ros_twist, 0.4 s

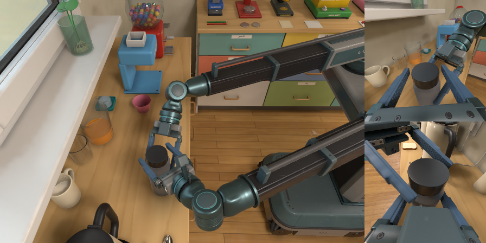R 843 321 927, 20 81 -56, 97 -24 0, 68. L 845 317 992, 57 -77 -28, -80 -60 0, 79. Camera 745 703 1573, 4 -66 -75, -100 -3 -2

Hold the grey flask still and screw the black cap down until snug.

right_twist: {linear: {x: 0.000, y: 0.000, z: 0.000}, angular: {x: 0.00, y: 0.00, z: 0.00}}
right_gripper: {position: 0.059}
left_twist: {linear: {x: 0.000, y: 0.006, z: 0.000}, angular: {x: 0.00, y: 0.00, z: 1.17}}
left_gripper: {position: 0.073}
